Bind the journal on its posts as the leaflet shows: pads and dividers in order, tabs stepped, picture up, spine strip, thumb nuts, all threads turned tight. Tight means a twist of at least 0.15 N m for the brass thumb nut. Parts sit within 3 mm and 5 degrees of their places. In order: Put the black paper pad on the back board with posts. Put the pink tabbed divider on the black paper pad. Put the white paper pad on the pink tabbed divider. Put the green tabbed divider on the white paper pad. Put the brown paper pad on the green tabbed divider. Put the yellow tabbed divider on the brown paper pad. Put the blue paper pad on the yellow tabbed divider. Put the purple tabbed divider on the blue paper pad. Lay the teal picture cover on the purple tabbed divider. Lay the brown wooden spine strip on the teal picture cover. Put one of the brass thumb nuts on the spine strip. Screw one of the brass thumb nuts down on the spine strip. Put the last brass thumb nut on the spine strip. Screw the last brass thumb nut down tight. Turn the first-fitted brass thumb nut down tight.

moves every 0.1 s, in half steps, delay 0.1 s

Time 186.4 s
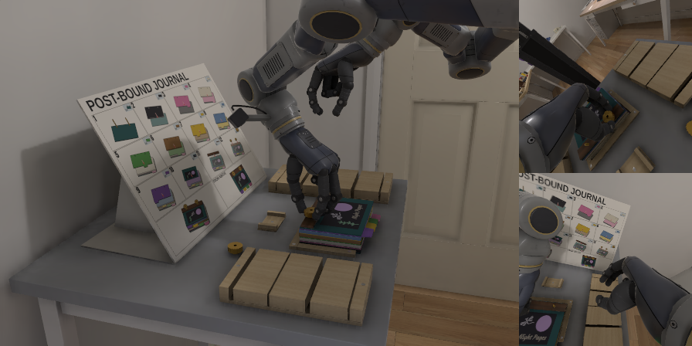C520 R532556495481594472419501558026t515527624i523567625m506568626r490540566l479539560e621538540 L520589447500600500422500562018t516471624i523438626m506438625r490458556l478459551e524501406

L501498502500484500500t500499500i500501500m500501500
L501498502501446502500t500501500i500499500m500499500
L500500500501408502500t500503500i499497500m500498500
L501500497502390499500t500504500i499497500m500497500
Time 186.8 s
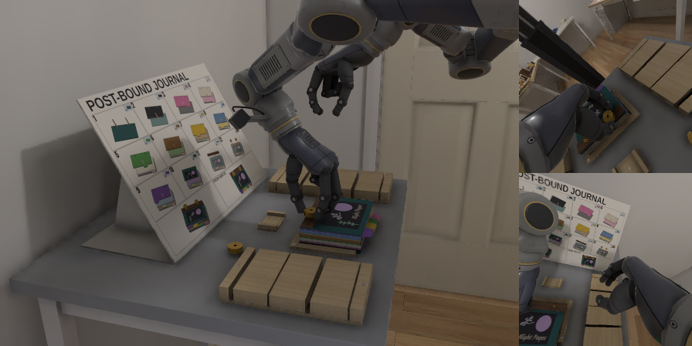C520 R533556495481594472419501558026t515527624i523567625m506568626r490540566l479539560e621538540 L520589447500600500411500546020t516472624i524436626m506437625r490458556l478459551e523502402

L501498497502386499500t500504500i499498500m500497500e479486398
L501498497502386499500t500501500i500496500m500497500r500501501l500501501
L501498497500386500500i500497499m500497499r500501504l500501504
L501496497500386500500m500498500l500501503
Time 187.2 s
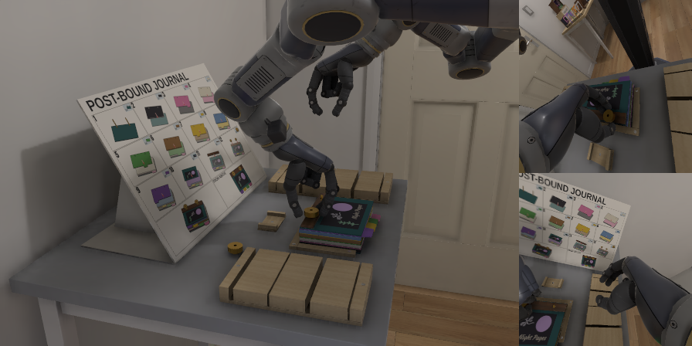C520 R532556495481594472419501558026t515527624i523567625m506568626r490540566l479539560e621538540 L520590447500600500407500464028t515476624i523433626m506433625r490458556l478459551e518499381

L502498499502386499500r500501507l501501506
L502498499503388501500t500501500r500501505l501501504
L504498499501394502500r500501504l501501504
L504498499502420499500r500500502
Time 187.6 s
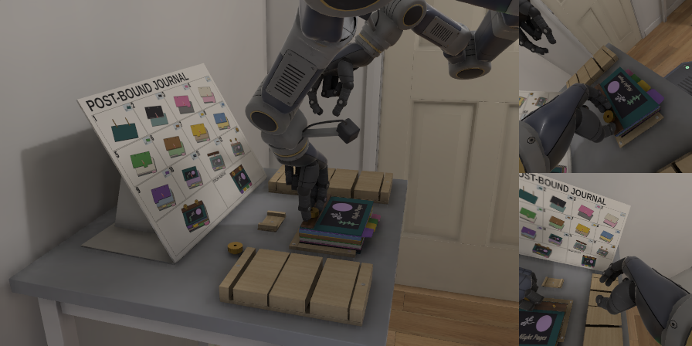C520 R532556495481594472419501558026t515527624i523567625m506568626r490540566l479539560e621538540 L519589447500600499466499406029t516475624i523431625m506431625r490460564l479461558e520489366

L502500499502450499500
L501500497501464502500
L501498497501468502500
L502498499500468500500e506476538
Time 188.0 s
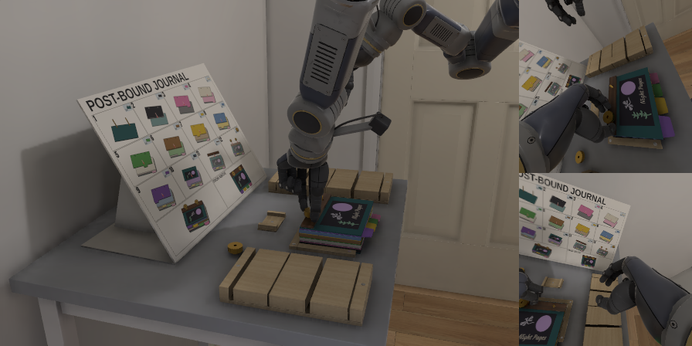C520 R532556495481594472419501558026t515527624i523567625m506568626r490540566l479539560e621538540 L520589447500600500513500401030t515476624i523431625m506431625r490460566l479461560e521477373

L502498499500466500500e504488526
L502500499500460500500e503498527
L502500499500436500500e501502534
L500498500501414502500t500499500i501501500m500503500e494524525
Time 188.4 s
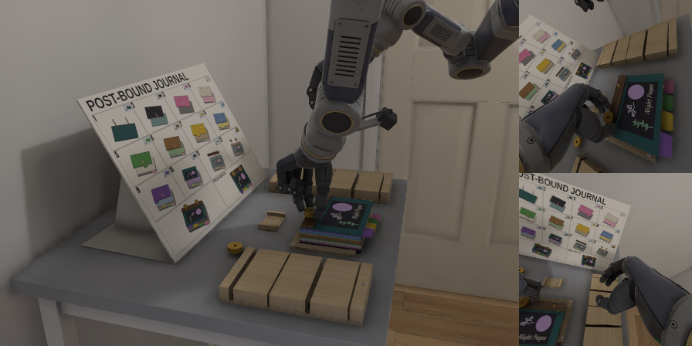C520 R532556495481594472419501558026t515527624i523567625m506568626r490540566l479539560e621538540 L520589447501600501539500408030t515476624i523431625m506431625r490460566l479461560e522474379

L503500497498404501500t500496500i501504500m500505500e485558513
L503502497497396499500t500501500i500504500m500505500
L502500499499392498500i500504500m500505500e490580541
L503498501500390500500i500504500m500505500
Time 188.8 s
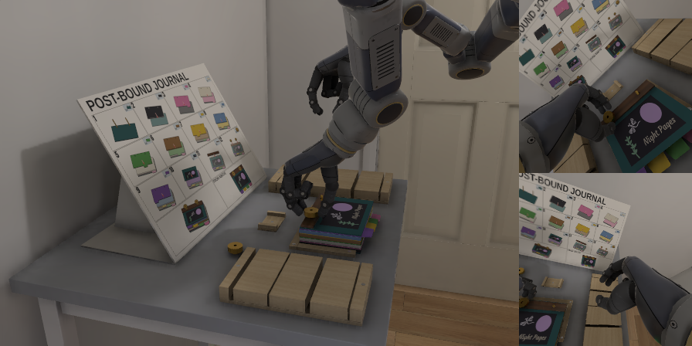C520 R532556495481594472419501558026t515527624i523567625m506568626r490540566l479539560e620538540 L519589447500600500590500457025t515474624i524434625m506435625r490460566l479461560e520483384

L504500499498422501500i500504500m500505500
L504500501498472501500i500504500m500500499
L503500501500530500500i500505500e497484484
L502500499502578499500t500497500i499501500m500504499
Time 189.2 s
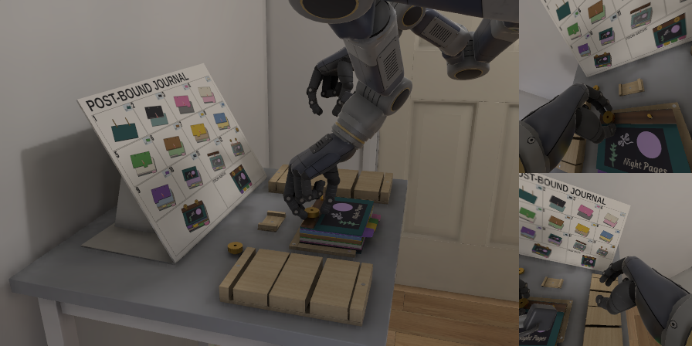C520 R532556495481594472419501558026t515527624i523567625m506568626r490540566l479539560e620538541 L520589447500600499599500510024t515477624i524438625m506438626r490460566l479461560e520494391

L501498497503604501500t500492499i499502499m500507499r500500498l500499498
L502498499502614499500t501487498i499504498m500508498r500500497l501500497e502458417
L502498499502616499500t501487497i499506498m500507497r500500497l501500497e510448434
L502498499502616499500t500487497i499507498m500508497r500500497l501500497
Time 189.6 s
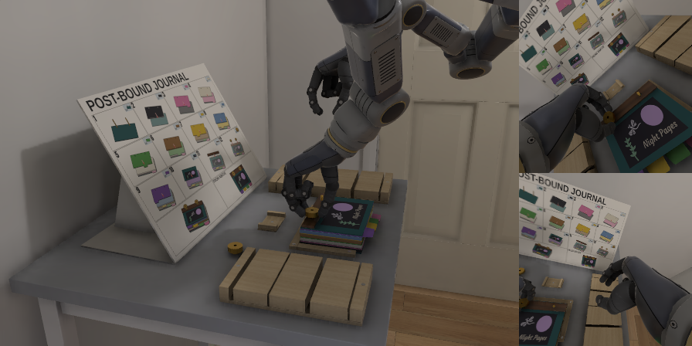C520 R532556495481594472419501558026t515527624i523567625m506568626r490540566l479539560e621538540 L519589447500600499582499443019t516474624i523439625m506441625r490460564l479461558e519486378

L502498499502614499500r500500497
L502498499503614501500r500500497l500500498
L502498499503616501500r500499497l500500498e499498523
L502496499502616499500e491530509
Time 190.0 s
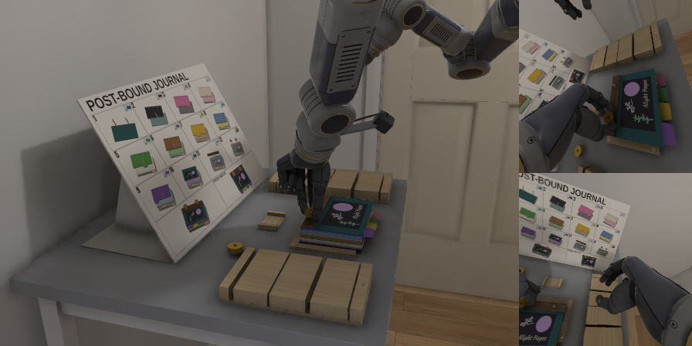C520 R532556495481594472419501558026t515527624i523567625m506568626r490540566l479539560e620538541 L520589448500600500509500400018t516473624i524440625m506442625r490460560l479461555e522477374

L501498497500616500500t499486496r500499497l500499498e483570499
L501498497500616500500e482598504
L497498497498614501500e489594535
L496500495498612501500r500499499l500499499
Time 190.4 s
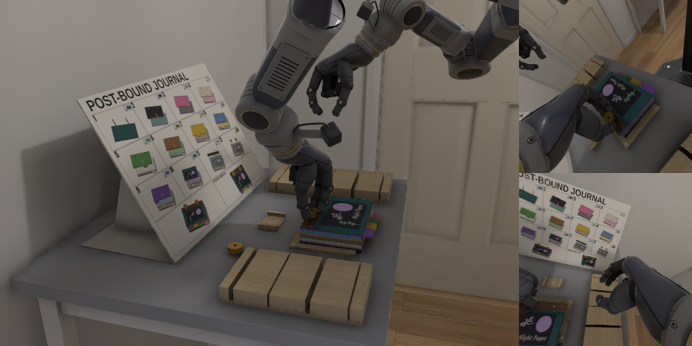C520 R532556495481594472419501558026t515527624i523567625m506568626r490540566l479539560e621538540 L520589448500600501429501430017t516474624i524440625m506442625r490459557l479460552e519489376

L497500497498614501500
L497498499499614503500e519534601
L497498499501614502500t498488497m500508496r499499499l500499500
L497500499501612502500
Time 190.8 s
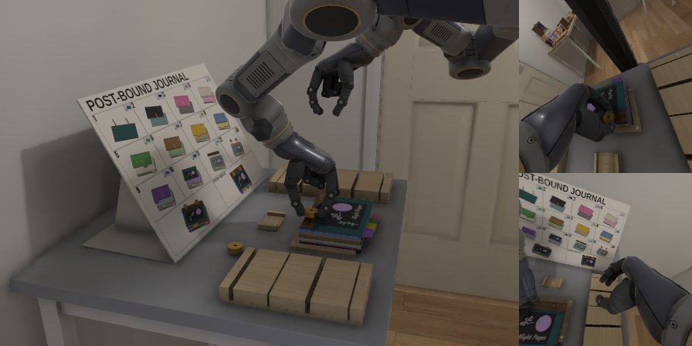C520 R533556495481594472419501558026t515527624i523567625m506568626r490540566l479539560e621538540 L520589447500600500400500509017t517472624i524439625m506441626r490458556l478459551e520500394

L498498501498580501500
L496498501498534501500
hold
hold
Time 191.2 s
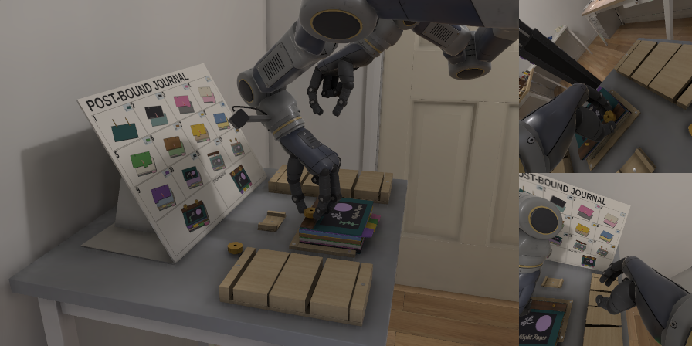C520 R533556495481594472419501558026t515527624i523567625m506568626r490540566l479539560e620538540 L520589447501600500421501562017t517472624i524439625m507440625r489457556l478458551e524501406

L498498501501496502500t498493499i499505499m499506498
L498498501501486502500t500498500i500501500m500502500
L498498501501448502500t500501500i500499500m500499500
L498500501501406502500t500502499i500498499m500498499
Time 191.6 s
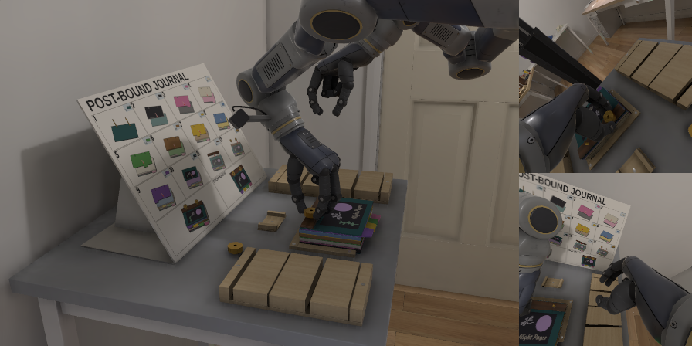C520 R532556495481594472419501558026t515527624i523567625m506568626r490540566l479539560e621538540 L520589447501600500419501559019t516473624i524438626m506439626r489457556l478458551e524501405

L497500499501388502500t500504499i500497499m500497499
L499498496500386500500t500505500i500494500m500495500r500500501l500500501
L499496498502386499500t500503501i499494500m500492500r500501504l501502503
L501498497503386501500t499499501i499497500m500495500l501503504
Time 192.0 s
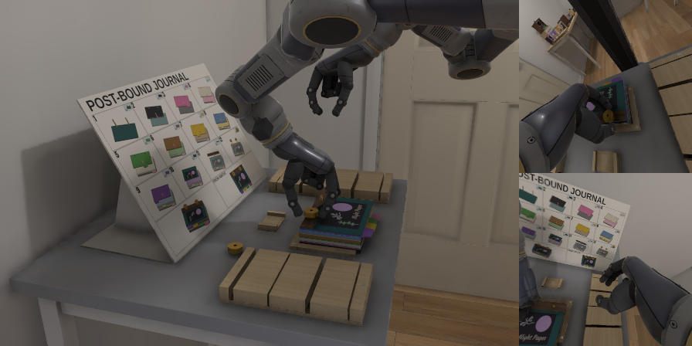C520 R532556495481594472419501558026t515527624i523567625m506568626r490540566l479539560e621538540 L520590447500600499401500486027t516476623i524434625m506435626r489457556l478458551e519501387

L501498497502384499500r500502506l500501504e503466406
L501498497502384499500r500500504l500500503
L501498497500388500500r500499503l500500503
L502496499502394499500r500500502
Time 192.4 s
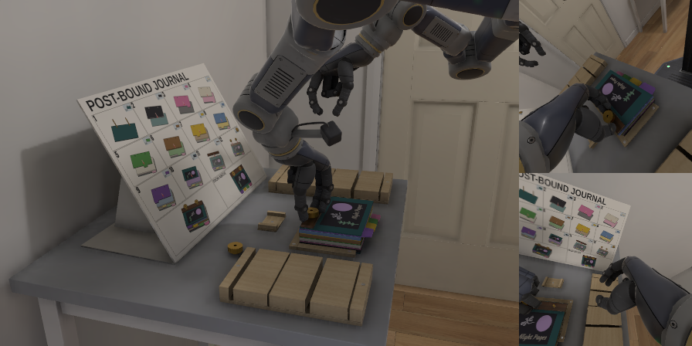C520 R532556495481594472419501558026t515527624i523567625m506568626r490540566l479539560e621538540 L520590447500600499447500415030t515476624i523431625m506430626r490459562l478460556e519493367

L500498500503420501500r500500502l501500502
L500498500501448502500
L502498499500464500500r500501501l501500501
L502498499500468500500
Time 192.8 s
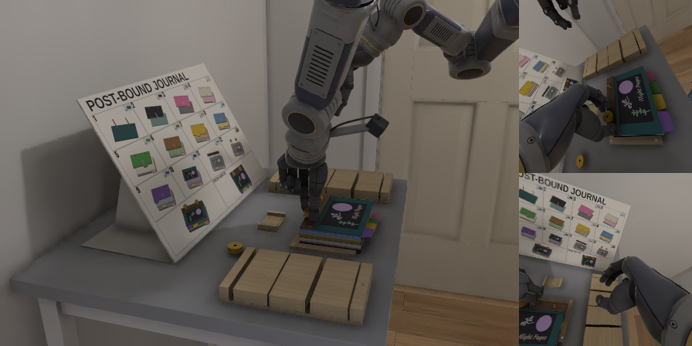C520 R533556495481594472419501558026t515527624i523567625m506568626r490540566l479539560e621538540 L520589447500600500506500400030t515476624i523431625m506430626r490459565l478460559e521479371

L502498499501466502500r500501501
L502498499501466502500e504488524
L502500499500460500500e501500515
L502500499500436500500e499504530
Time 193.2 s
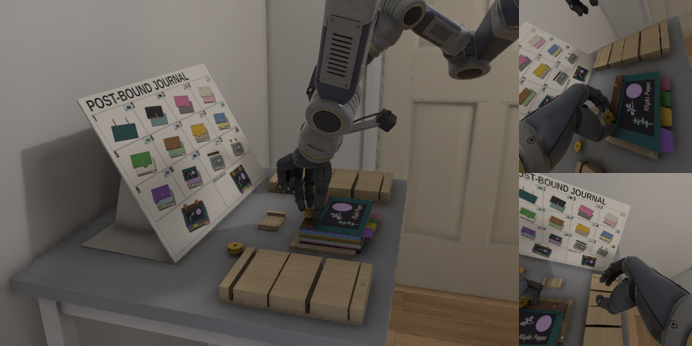C520 R532556495481594472419501558026t515527624i523567625m506568626r490540566l479539560e620538540 L520589448500600501532501405030t515476624i523431625m506430626r490460566l479461559e522474378

L499498498500416500500t500497500i500502500m500503500e494524525
L501500497500404500500t500495500i500504500m500506500e485556511
L503502497497396499500t500499500i500504500m500506500
L502500499499390498500i500505500m500506500e491580543
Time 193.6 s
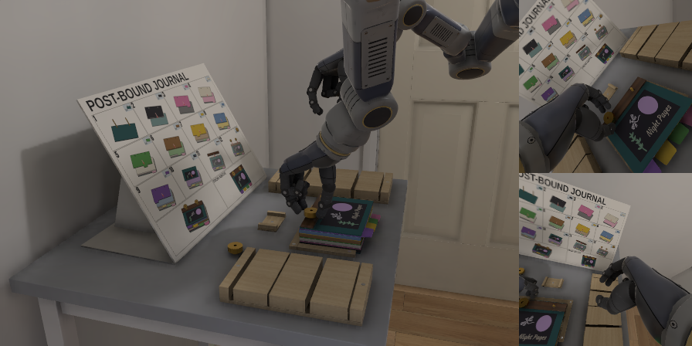C520 R533556495481594472419501558026t515527624i523567625m506568626r490540566l479539560e621538540 L519589447500600501579501439027t515474625i523433625m506433626r490460566l479461559e521480382

L501498502500390500500t500502500i500505500m500506500
L504500499498422501500i500505500m500501499
Li500505500
R503498497 L502500499501526502500t500495499i500501499m500504498e498488488
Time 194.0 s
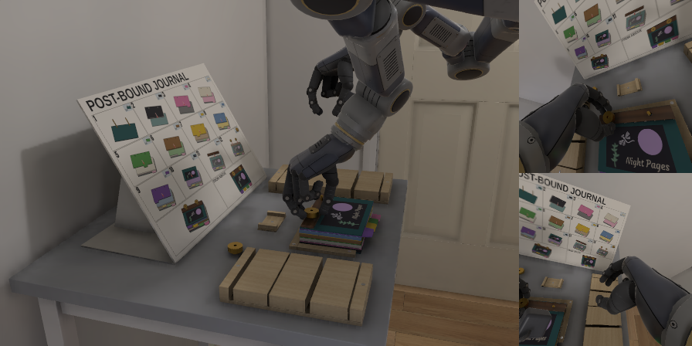C520 R532556495481594472419501558026t515527624i523567625m506568626r490540566l479539560e620538541 L520589447501600500600500508022t515475625i523438625m507438626r490460566l479461559e520494391

L502500499502572499500t501489497i499503498m500507498r500500498l500500498e492478446
L502498499502594499500t501485496i499505498m499509497r500500497
L500498500503600501500i499506498r500500497l501500497e500456430
L500498500503602501500r500500497
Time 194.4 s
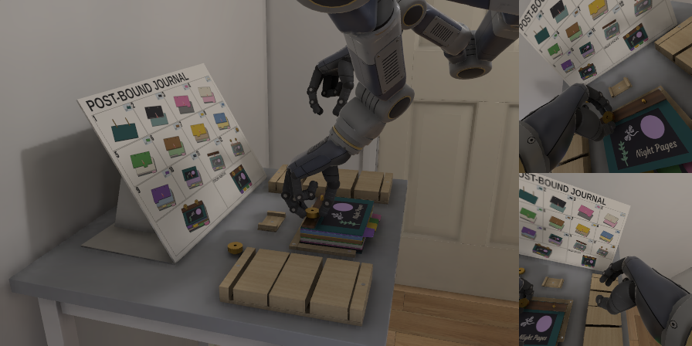C520 R533556495481594472419501558026t515527624i523567625m506568626r490540566l479539560e621537540 L520590447501600500594499466018t516472624i523439625m506439625r490460564l479461558e519490382

L499498498500602500500r500500497l501499498e511450456
L499498498500604500500r500500497l500500498
L499496498502604499500t499486496r500500497l500500498
L499496498502602499500
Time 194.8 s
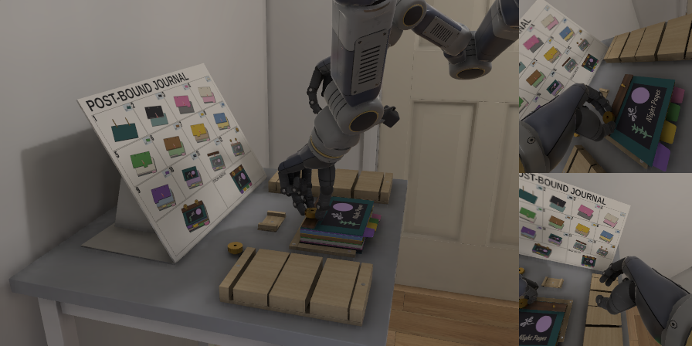C520 R533556495481594472419501558026t515527624i523567625m506568626r490540566l479539560e621538540 L520590447500600499543499410018t516472624i523440625m506440625r490460561l479460555e521479373

L497498499502602499500r500499497l500499498e500498519
L498496501502602499500e491532511
L500496500500604500500e486558503
L500498500500604500500t498487496r500499499l500499498e485576507
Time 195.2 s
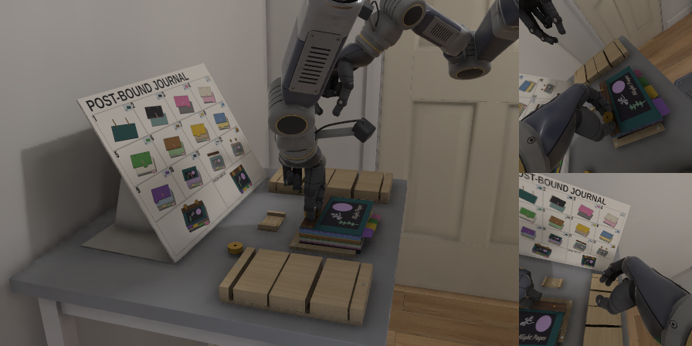C520 R532556495481594472419501558026t515527624i523567625m506568626r490540566l479539560e621538540 L520590447500600500466501406018t516472624i523440625m506440625r490459558l478459552e521479376

L497498499500602500500e488588521
L497498499501600502500e494574546
L497498499499600503500t498487497r500498499
L498498501498572501500
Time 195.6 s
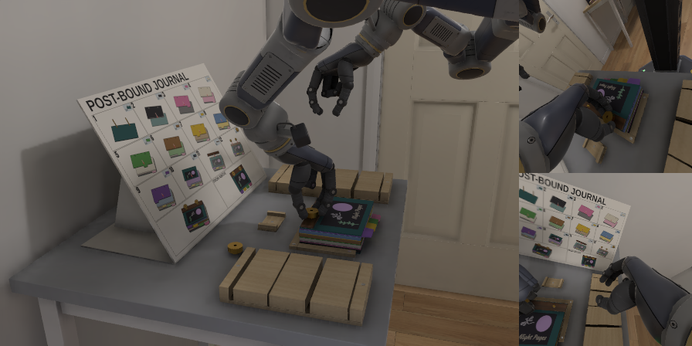C520 R532556495481594472419501558026t515527624i523567625m506568626r490540566l479539560e621538540 L520590447500600501410501457018t516472624i523439625m506439625r490459557l478458551e518496380

hold
L498498501500506500500
hold
Rt500501500i500499500m500497499 Lt498489497i499505499
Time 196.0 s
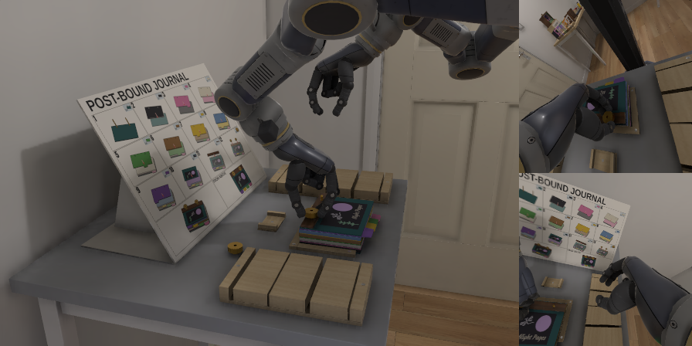C520 R533556495481594472419501558026t515527624i523567625m506568626r490540566l479539560e621538540 L520590447501600500401501488018t515472624i524439625m506439625r490457556l478458551e519498389

R503502495499494504500t500505500i500496500m500494499 Lt499495499i500502500m500504499
R504508488501484510500 L498498501501496502500t500501500i500500499m500499500
R506514481503474516500t500504500i500495500m500496500e550516492 L498498501501470502500t500502500i500499500m500498500
R508518474503466522500t500501500i500499500m500499500e566516489 L498498501500434500500t500503500i500497500m500498500
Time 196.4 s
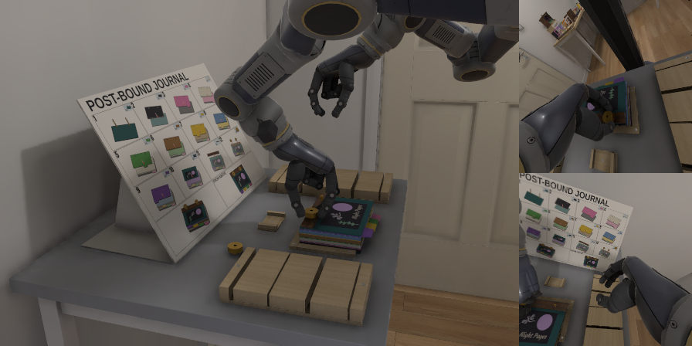C520 R533557494480594471416498553018t515530624i523564625m506563625r490540566l479539560e624539540 L520590447500600500401500488019t515472624i524438625m506438626r490457556l478458551e519498389

R511520469504460526500e575514486 L500498500500414500500t500504500i500497500m500497500
R511520469505460528500t500502500i500499500m500499500e573504486 L499498498500410500500t500509500i500490500m500489500r500501502l500501501
R509520470505458528500t500506498i500496499m500497499r500501498l500500498 L501498497502408499500t500507500i500490500r500502506l501502505
R509522470504458526500t500501500i500499500m500500501r500500499l501500500 L502498499503408501500t500504500r500501504l500501504
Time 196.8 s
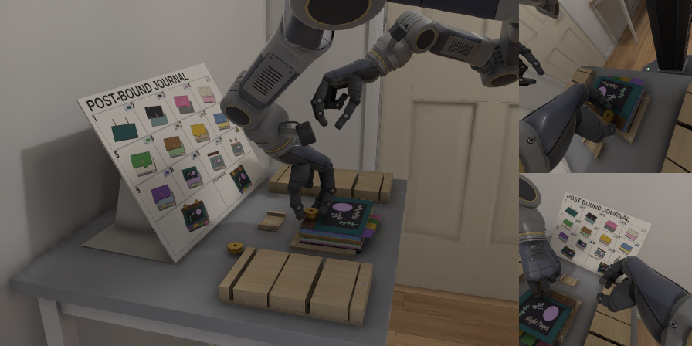C520 R534561488472590467406480527015t515532624i524562625m506561625r490540566l479539560e639542537 L519590447500600499424500435030t515478624i524432625m506432626r490457556l478459551e518494375

R510524472503458527500t500501500m500499500 L502498499500408500500r500503504l500500504
R510524472503458527500t500497501m500501501r500500501l500500501 L502498499500410500500m501499499r500502504l500501504
R510524473503458527500t500499500 L503500501500410500500l501501504
R508524474503460527500 L503500501502410499500
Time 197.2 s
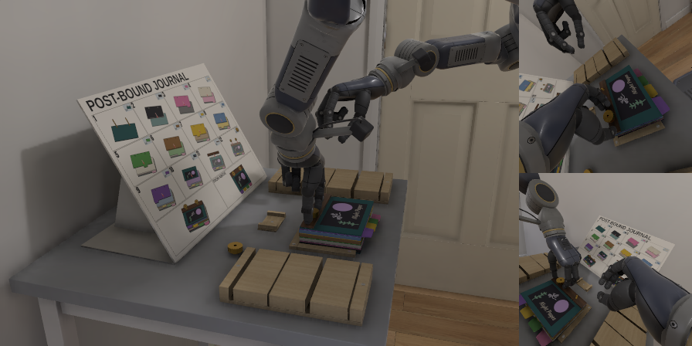C520 R535566481466585460408461496012t515534624i524561625m506560625r490540565l479539559e645531542 L520589447501600500483500401041t515482624i524425625m506425626r490461563l478460557e520484368

R504518480504466524500 L500498500503422501500r500499502e511458559
R504512482503472520500 L499498498501440502500l500500501e506482544
R506510481501476516500 L499498496499450503500e503496533
R506510479503476514500 L501498497499448503500e498510520
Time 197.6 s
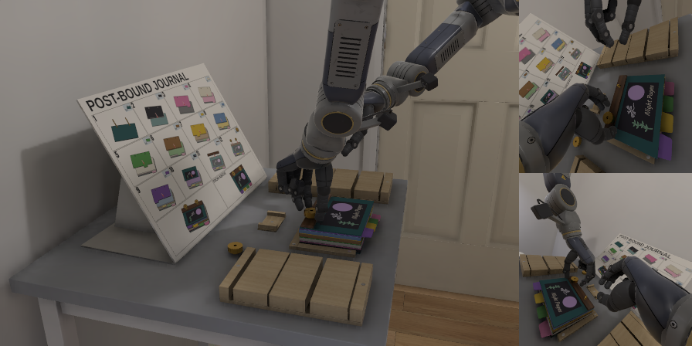C520 R537571476463580453421446471013t515533624i524561625m506561626r490540566l479539560e628507551 L520590448501600501541500409042t515482624i524425625m507425625r490460565l479461559e522474379

R505516477504470520500 L503500501500434500500e491534509
R506520473504462524500 L502500499500418500500e483564499
R507522470504458526500e435510490 L501500497498412501500e479592494
R506524468504460526500e454532488 L501500496498410501500e485600507
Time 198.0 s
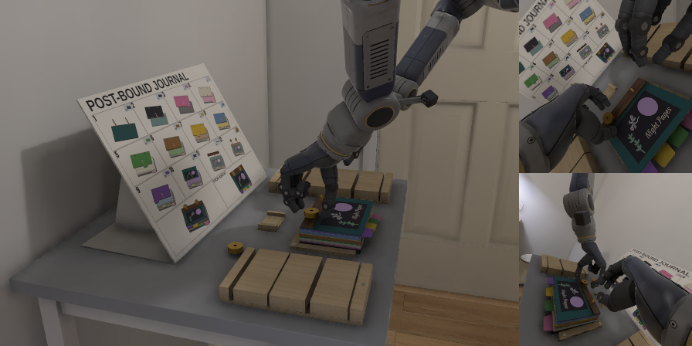C520 R538574472463575446439436453013t515533624i524561625m506561626r490540566l479539560e615503551 L520589448500600501580500440042t515482624i524425625m507425625r490460566l479461560e520481381

R503534465503466520500e468556485 L501500497500408500500
R501544464503474516500 L502500499500414500500
R499548471501486508500 L501498502498448501500
R497546478501496502500
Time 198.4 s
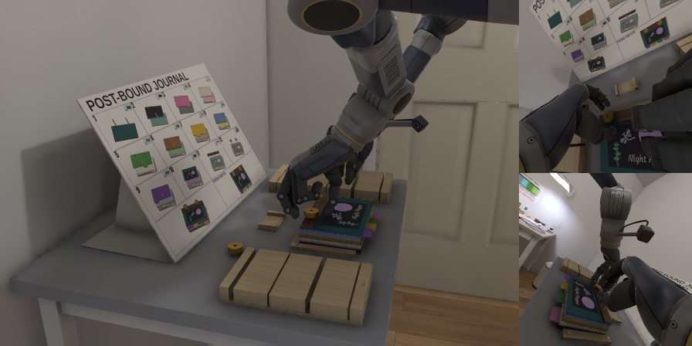C520 R538582464466571438464430438013t515533624i524561625m506561626r490540566l479539560e607513548 L520589447501600500600499504042t515482624i524425625m507425625r490460566l479461560e519498387

R497536484 L499498498501498502500
R499528492
R501520496 L502500499
R502516499
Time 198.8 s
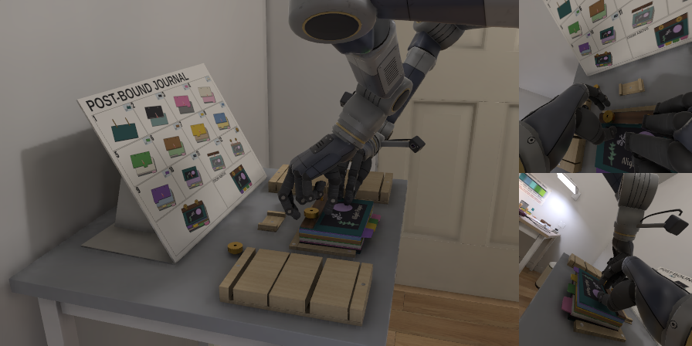C520 R537590461467571438466429438010t515536623i524561625m506561626r490540566l479539560e604520545 L520589447500600500599500512042t515482624i524425625m507425625r490460566l479461560e519500389

R501512497t499493503
Rt500490503
Rt499487504
Rt499485504
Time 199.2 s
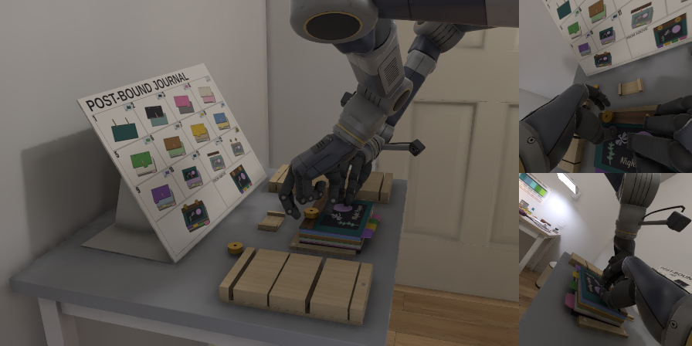C520 R538591461467571438466429438004t516542622i524561625m506561626r490540566l479539560e604521544 L520590447500600500599500511042t515482624i524425625m507425625r490460566l479461560e519500389

Rt499483505
Rt499481505
Rt499480505 L499498498
Rt499478504 L497498499
Rt499477504
Rt499476504
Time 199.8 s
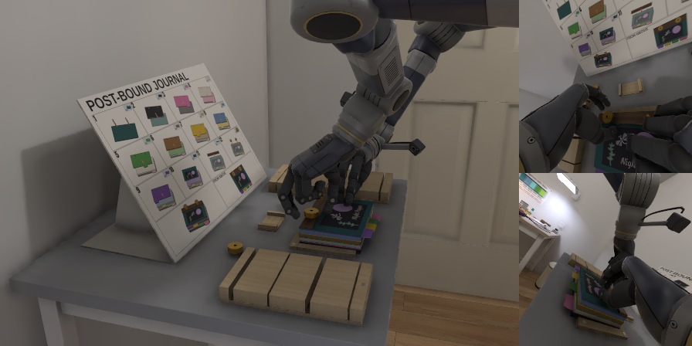C520 R537591461466570437466429438006t515540623i524561625m506561626r490540566l479539560e604521544 L520589447500600500599500511042t515482624i524425625m507425625r490460566l479461560e519500389

Rt499475504
Rt499473504
Rt499472504 L501500497
Rt499471503
Rt499470503 Lt500495500i500505500m500504500
Rt499470503
Rt499470503 Lt500496500i500505500m500504500
Rt499469503 Lt500496500i500505500m500504500
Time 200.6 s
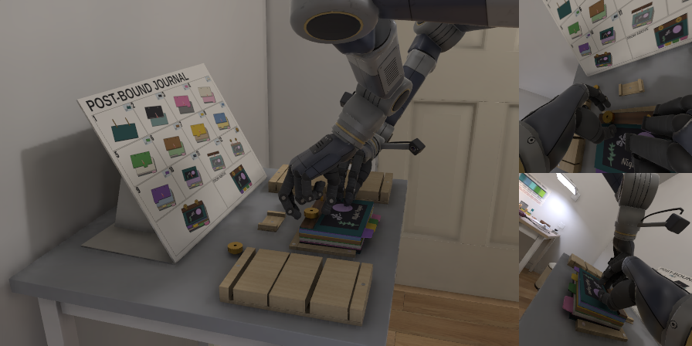C520 R537590461466570437466429439009t515537623i524561625m506561626r490540566l479539560e604521544 L520589447500600500599500511035t515478624i524429625m507428625r490460566l479461560e519500389

Rt499468503 Li500505500m500504500
Lt500496500i500505500m500504500
Rt499467503 Lt500496500i500505500m500504500
Lt500496500i500505500m500504500
